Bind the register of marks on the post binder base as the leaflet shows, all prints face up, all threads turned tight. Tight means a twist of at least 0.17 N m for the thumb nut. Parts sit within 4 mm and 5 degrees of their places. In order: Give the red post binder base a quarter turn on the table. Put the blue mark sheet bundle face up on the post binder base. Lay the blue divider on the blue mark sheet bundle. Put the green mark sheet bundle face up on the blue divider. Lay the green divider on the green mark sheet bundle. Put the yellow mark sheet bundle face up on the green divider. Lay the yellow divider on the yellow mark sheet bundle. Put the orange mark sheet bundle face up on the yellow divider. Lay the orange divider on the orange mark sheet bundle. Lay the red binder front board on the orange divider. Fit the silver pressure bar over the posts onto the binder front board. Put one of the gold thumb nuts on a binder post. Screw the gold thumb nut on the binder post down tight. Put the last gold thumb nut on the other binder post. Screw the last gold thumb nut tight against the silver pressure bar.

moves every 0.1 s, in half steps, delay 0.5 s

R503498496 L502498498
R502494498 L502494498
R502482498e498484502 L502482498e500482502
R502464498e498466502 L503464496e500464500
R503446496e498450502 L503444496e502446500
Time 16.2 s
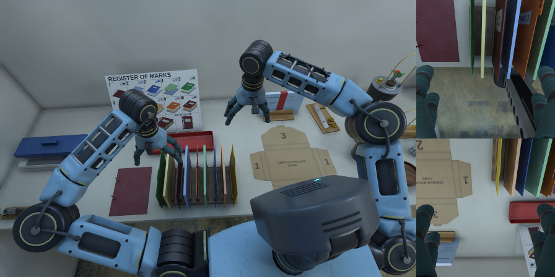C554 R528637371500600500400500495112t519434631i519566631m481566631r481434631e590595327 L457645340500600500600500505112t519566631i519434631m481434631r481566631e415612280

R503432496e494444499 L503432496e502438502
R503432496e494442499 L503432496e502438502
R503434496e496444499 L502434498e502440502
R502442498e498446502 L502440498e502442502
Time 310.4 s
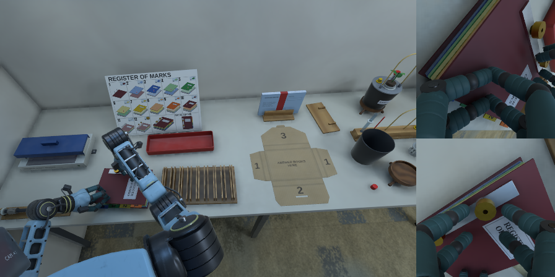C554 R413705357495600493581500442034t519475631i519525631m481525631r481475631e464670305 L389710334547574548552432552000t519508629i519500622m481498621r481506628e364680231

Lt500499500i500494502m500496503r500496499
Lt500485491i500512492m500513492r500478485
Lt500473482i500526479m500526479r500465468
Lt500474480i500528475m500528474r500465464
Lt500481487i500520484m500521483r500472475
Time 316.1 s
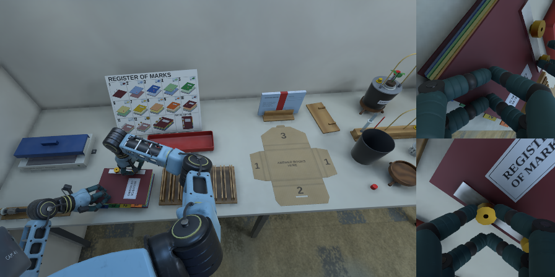C554 R414706364496600507410499457015t519485630i519516631m481506627r481496627e485653328 L389710334547573548552432551000t519512631i519497624m481496623r481509630e364680231

R521498488500656500500e485522483 Lt500482489i500517487m500518486r500473479
R519498486500656500500 Lt500488494i500509494m500511493r500481487
R514498482500654498500 Lt500495498i500501499m500503498r500489494
R510498480500656498500t500520491r500520488 L504508499t500501501i500492503m500495503r500498499
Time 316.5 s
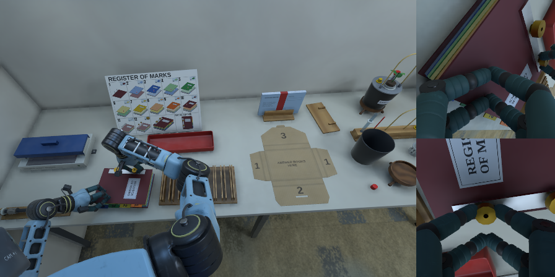C554 R417706364503600508408500540015t519485630i519516631m481506627r481496627e483657325 L389710333548573548552432552000t519508629i519500623m481498622r481506629e364680231

R504498478500656498500 Lt500504502i500487505m500491505r500502502
R501500478500656498500i500468482m500481489r500519488 Lt500504502
R494498480500654498500
R490498481500654500500 Lt500487493i500509494m500510494r500481488
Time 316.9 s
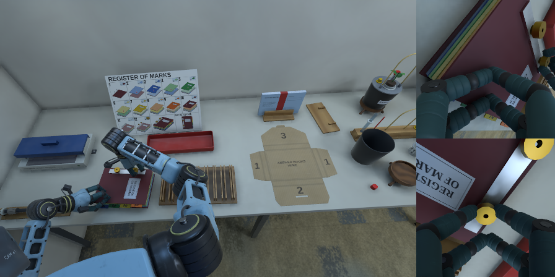C554 R419706362507600502470500595015t518485630i519516631m481506627r481496627e481661322 L389710334547574549552432552000t519509629i519500623m481498622r481506629e364680231

R487500485500656500500t500519491r500519488e468520467 Lt500474484i500524482m500525482r500466472
R482498486500656500500t500518492i499469483m500482490r500518489 Lt500472479i500529474m500530474r500463463
R479498492500656500500i499470484m500483490r500517489 Lt500480487i500520484m500522483r500470475
R478498496500654500500t500509497i500485494m500491496r500509496 Lt500486492i500512491m500515490r500478484
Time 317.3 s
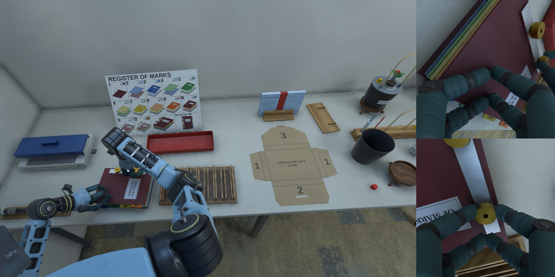C554 R419706358507600496553500585015t519485630i519516631m481506627r481496627e476665317 L390710334548573548552432551000t519513631i519497624m481496623r481509631e364680231

R478498499500654500500t500499500i500500499m500501500r500499500 Lt500492497i500504497m500507496r500485491
R482500500500624500500t500497500i500502500m500502500r500498500 Lt500499500i500496502m500499501r500494497
R488500500500578500500t500496500i500503500m500504500r500496500 Lt500505503i500487506m500491505r500503502
Rt500491500i500507499m500511501r500487501 Lr500502502
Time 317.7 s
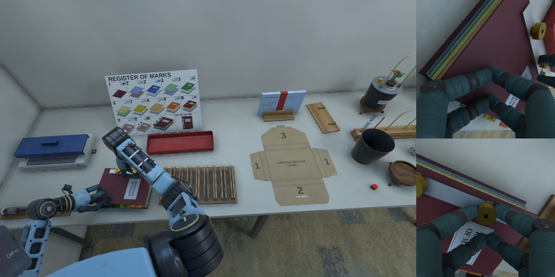C554 R417706357501600492599500515015t519485630i519516631m481506627r481496627e471668311 L389710334547574548552432552000t519507628i519500622m481498622r481505629e364680231

Rt500491501i500507500m500513503r500485503
Rt500495501i500505500m500513503r500486503 Lt500494497i500501500m500501500r500490495
R500500500i500501500m500509502r500490502 Lt500480488i500517489m500517488r500473480
Lt500470479i500529476m500528475r500463464
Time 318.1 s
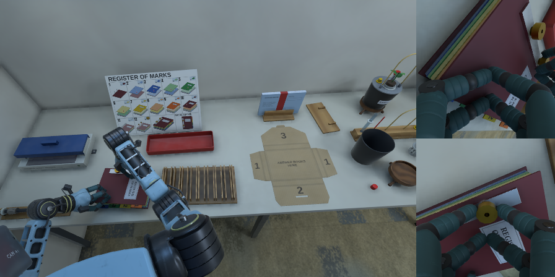C554 R414706357495600493584500446022t519482630i519521631m481509627r481493627e465670305 L390710334547573548552432552000t519510630i519498623m481497622r481507630e364680231

Rm500503501r500496501 Lt500475483i500526478m500525477r500467468
Lt500482489i500518487m500519486r500473479
Lt500488493i500510493m500512493r500480487
Rt500499500 Lt500494497i500502498m500504499r500488494
